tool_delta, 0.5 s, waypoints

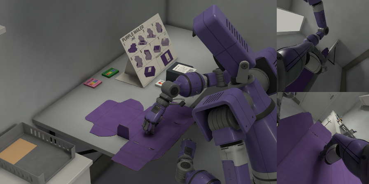R 59 1257 1598, -19 98 0, -60 -11 -79, 0, tips 11 46 121, 22 42 123, 3 53 126, -13 51 122. L 216 1268 1481, -7 67 74, -32 69 -65, 12, tips 15 -34 124, 21 -60 125, 4 -60 125, -12 -58 122. Base. Camera 1273, 0 54 84, 100 0 0

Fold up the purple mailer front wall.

R502495513501501500500t500498500i504509503m500501500r500500500 L466482498490505501489t500494500i500508500m500509500r500507500 B500500500
